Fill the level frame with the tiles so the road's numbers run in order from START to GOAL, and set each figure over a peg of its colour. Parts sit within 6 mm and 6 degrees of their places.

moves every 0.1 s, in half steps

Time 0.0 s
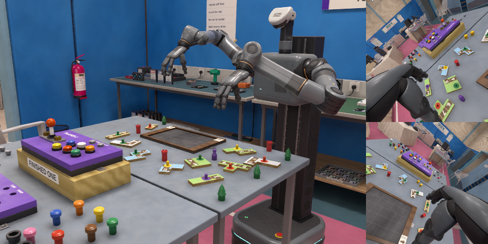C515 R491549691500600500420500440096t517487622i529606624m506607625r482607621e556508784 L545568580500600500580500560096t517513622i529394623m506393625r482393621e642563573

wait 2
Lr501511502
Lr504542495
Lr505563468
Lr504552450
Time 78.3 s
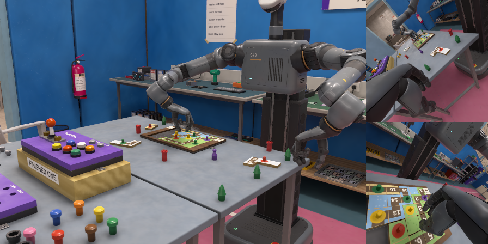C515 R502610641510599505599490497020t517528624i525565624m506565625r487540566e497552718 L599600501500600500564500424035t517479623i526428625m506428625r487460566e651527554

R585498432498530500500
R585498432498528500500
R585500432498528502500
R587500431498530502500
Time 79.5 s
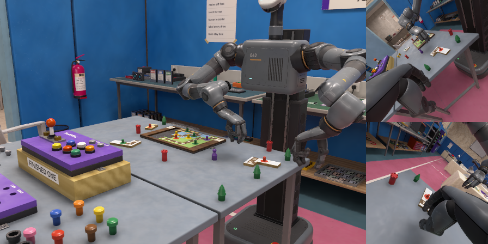C515 R558610595506600498578494437019t517529624i525565624m506564625r487540566e505571694 L599600501500600500564500424035t517479623i526428625m506428625r487460566e651527554

R587502431498530502500
R585506432499528504500
R582514435499526504500
R569520444498522502500
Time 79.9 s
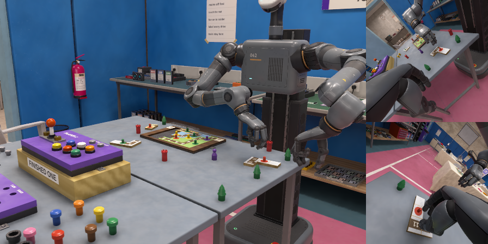C515 R576612581504600498564496423019t517529624i525565624m506564625r487540566e515578678 L599600501500600500564500424035t517479623i526428625m506428625r487460566e651527554

R545524463498516502500
R523522483
R507512494498504500500
hold
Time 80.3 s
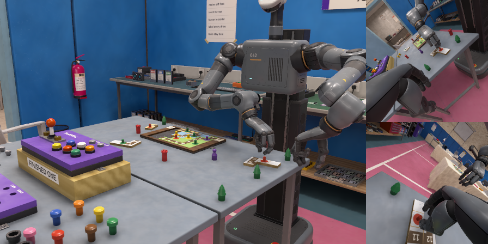C515 R580615577503600497559496419019t517529624i525565624m506564625r487540566e521581674 L599600501500600500564500424035t517479623i526428625m506428625r487460566e651527554

hold
hold
R505510497
R509520494
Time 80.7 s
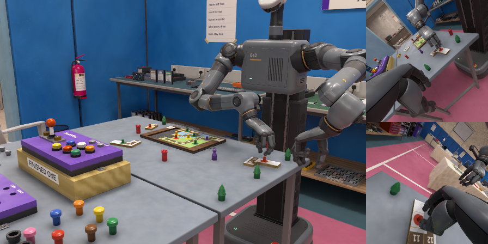C515 R581617577503600497559496420019t517529624i525565624m506564625r487540566e522582674 L599600501500600500564500424035t517479623i526428625m506428625r487460566e651527554

R507526494
R502530498t500503500i500498500m500497500
R500524500t500505500i500496500m500495500
R500516502t500505500i500496500m500495500
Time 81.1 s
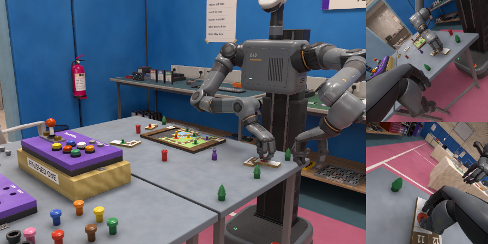C515 R581622576503600497559496419015t517531624i525563625m506562625r487540566e523583674 L599600501500600500564500424035t517479623i526428625m506428625r487460566e651527554

R500508502t500505500i500495500m500495500
Rt500505500i500495500m500495500
Rt500505500i500495500m500495500
Rt500505500i500495500m500495500
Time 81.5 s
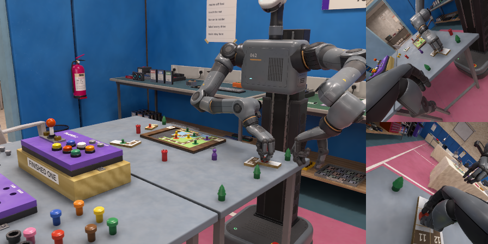C515 R581623576503600497559496420005t517536624i524558625m506556625r487540566e523583674 L599600501500600500564500424035t517479623i526428625m506428625r487460566e651527554

Rt500505498i500497499m500498499
Rt501515494i499493497m500494496r500500498
R500498500t503525489i499489495m500490494r500500497
R498480500t504526488i499487494m500488493
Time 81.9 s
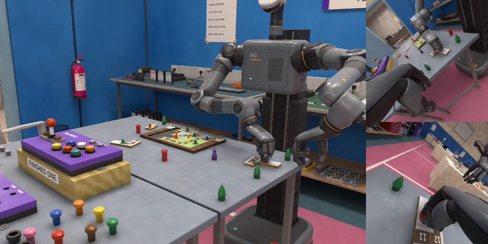C515 R581623576503600497559496420000t517539623i524557625m506555624r487540565e523583674 L599600501500600500564500424035t517479623i526428625m506428625r487460566e651527554

R497458503498498500500r500500497
R487434513498494500500i499486494r500500497
R471420527500490500500t503523490i499484494m500492497
R453428545500482498500i499483493m500497499r500500497
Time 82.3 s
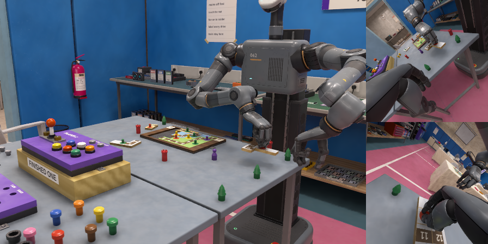C515 R577608580503600496564495423000t517542622i525559625m506549622r487540561e518580675 L599600501500600500564500424035t517479623i526428625m506428625r487460566e651527554

R437446559500476498500
R427466569500474498500
R424482572500472498500t503521490i499482492r500501498e455470575
R422492575500472498500e464470578
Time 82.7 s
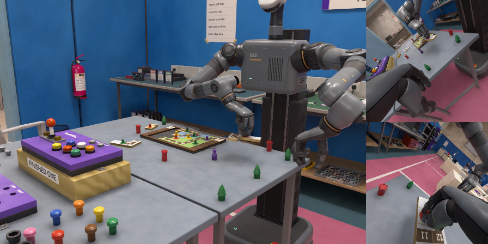C515 R561601595505600495577493437000t517542622i525558625m506549622r487541558e507573689 L599600501500600500564500424035t517479623i526428625m506428625r487460566e651527554

R422498575500472498500
R420502575500470498500m500497499r500501498
R420502575502470498500
R420500575502470498500
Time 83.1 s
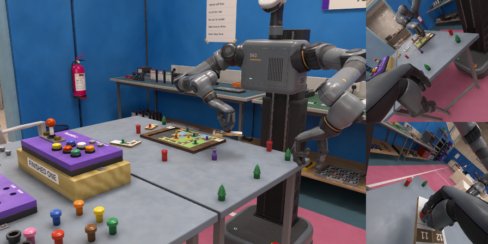C515 R545601612508600496589491455000t517542622i525558625m506549622r486542556e501565705 L599600501500600500564500424035t517479623i526428625m506428625r487460566e651527554

R422500573500472498500
R422502573500472498500
R420502575502472498500
R420502575502470498500
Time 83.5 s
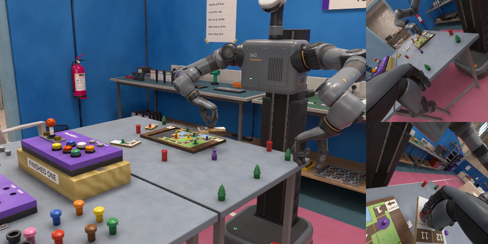C515 R528601628510599497596490475000t517542622i525558625m506549622r486542556e499557718 L599600501500600500564500424035t517479623i526428625m506428625r487460566e651527554

R420502575502470498500
R420502575502472498500i498481492m500498499r500501500
R420500575502472500500
R422502575502470500500
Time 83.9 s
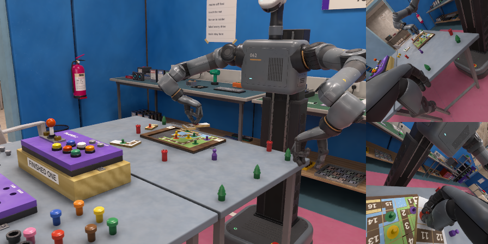C515 R511601644512599500599488496000t517542622i525558625m506549622r486543556e499551725 L599600501500600500564500424035t517479623i526428625m506428625r487460566e651527554

R422502575502470498500
R422502575502472498500
R420502575502472498500e494464510
R422504573503472497500m500499500e486444501
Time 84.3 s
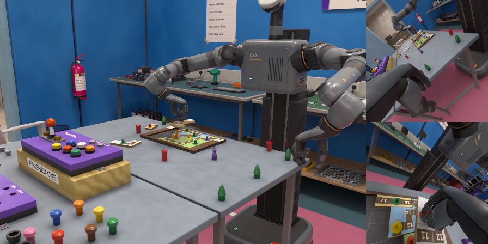C515 R496601658513599502598487515000t517542622i525558625m506549622r486543556e499545729 L599600501500600500564500424035t517479623i526428625m506428625r487460566e651527554

R425512570504472499500e487450497
R435534559502476500500e493474495
R451554548500482500500e496502491
R472554529500490500500e497516488
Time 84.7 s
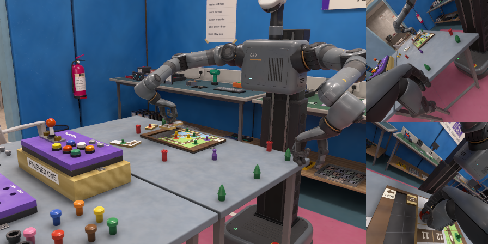C515 R482608671514599505594485532000t517542622i525558625m506550622r486543556e497539727 L599600501500600500564500424035t517479623i526428625m506428625r487460566e651527554

R490542510
R498522500500498502500
R500506500
Ri498480491m500499500
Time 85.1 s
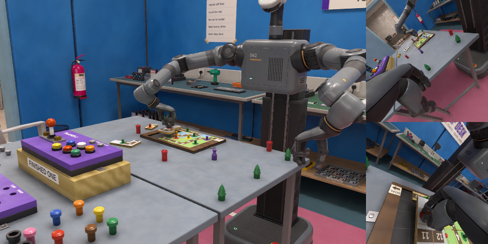C515 R481614672514599506593485534000t517542622i525558625m506550622r486543556e497542726 L599600501500600500564500424035t517479623i526428625m506428625r487460566e651527554

hold
R500500500502500500500
R500502500504496501500
R500504500508492500500e495500487
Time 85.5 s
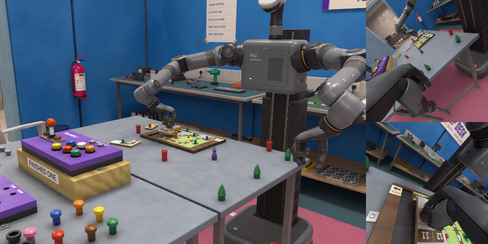C515 R481614673513599508593485534000t517542622i525558625m506550622r486543556e497542725 L599600501500600500564500424035t517479623i526428625m506428625r487460566e651527554

R502506500510490500500
R500508500511490502500e494500483
R500512502e495500487
R500512500502498502500e495498489
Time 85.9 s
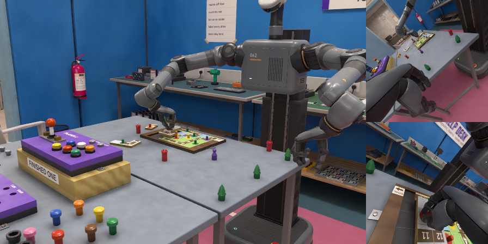C515 R481617673512598515590483539000t517542622i525558625m506550622r486543556e495542722 L599600501500600500564500424035t517479623i526428625m506428625r487460566e651527554

R500508498e496494493
R497504497e497492495
R500504500497500503500i498479491m500500501
R502506502493500506500
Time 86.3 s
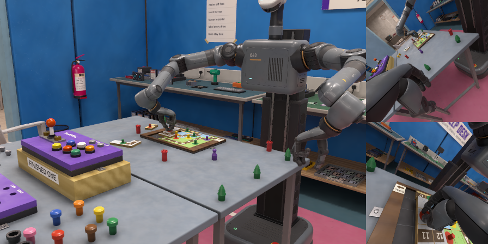C515 R481618673510598514591485540000t517542622i524558625m506550623r486543556e495541721 L599600501500600500564500424035t517479623i526428625m506428625r487460566e651527554

R503512505493500506500
R503514503493500506500i498481491
R504510501495500505500
R506506499t503516494i499485494
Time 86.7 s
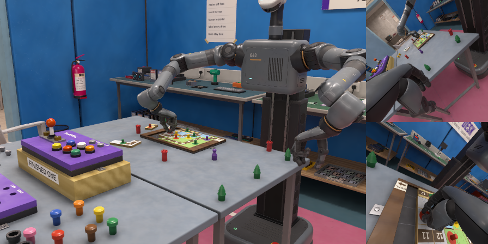C515 R481621673506599510591490540000t517542622i525558625m506550623r486543556e496540723 L599600501500600500564500424035t517479623i526428625m506428625r487460566e651527554

Rt501505498i500495498
R502502500t500499500i500501500m500501500
Ri500501500m500502500
Rt500499500i500501500m500503500
Rt499498500i500501500m500504501
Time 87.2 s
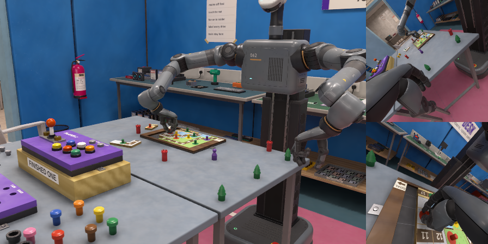C515 R482621673506599510591490540000t517540622i525561625m506550622r486543556e496540723 L599600501500600500564500424035t517479623i526428625m506428625r487460566e651527554

Rt499493500i500504499m500510501r500499502
Rt499490501m500513502r500499505
Rt499489501i500503499m500513502r500499505
Rt499489501i500501500r500499505
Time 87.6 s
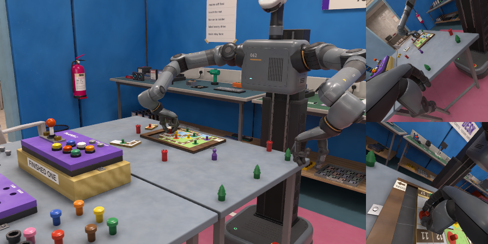C515 R482621673506599510591490540012t517535622i525565624m506563624r487542560e496540724 L599600501500600500564500424035t517479623i526428625m506428625r487460566e651527554

Rt500490502i500498501m500501501r500499505e508524507
R498502500500502500500i500497500m500498500r500499504e515542511
Rm500497500r500499503e517546511
Rr500499502e518548506
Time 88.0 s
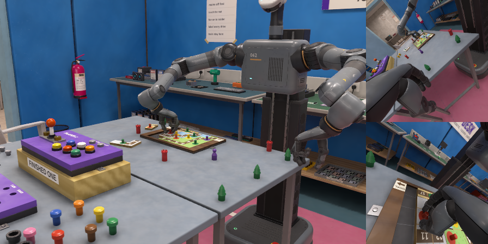C515 R482620673506599510591490540018t517529623i525563625m506564625r487541565e498547725 L599600501500600500564500424035t517479623i526428625m506428625r487460566e651527554

Re519550504
R498506502t500502500i500499500m500498500
Rt500509498i500496499m500496498r500501498e509518502
Rt501513496i500494498m500494497r500500497
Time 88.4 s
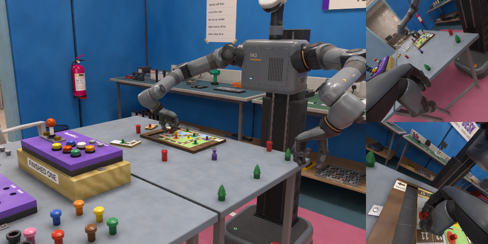C515 R481620673506599510591491540015t517530623i525562624m506561624r487540566e501553726 L599600501500600500564500424035t517479623i526428625m506428625r487460566e651527554

Rt501511497i500495499m500496498
Rt501504499m500498500r500500497
Rt500501500i500499500
R500484500t501500500r500500499e494484501
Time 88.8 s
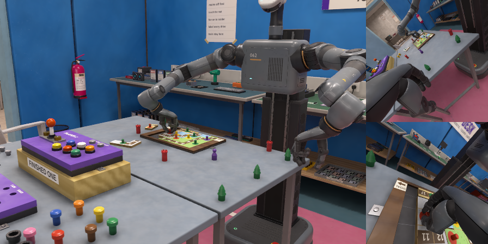C515 R482621673506599510591490540004t517538621i525559624m506558623r487541562e501554726 L599600501500600500564500424035t517479623i526428625m506428625r487460566e651527554

R498464500t500500499i500500499m500500499r500500502e486464503
R487452515500502500500t500499499i500501499m500501499e484440512
R471450535498504500500i500501500e488424521
R454464559496508501500e496422528
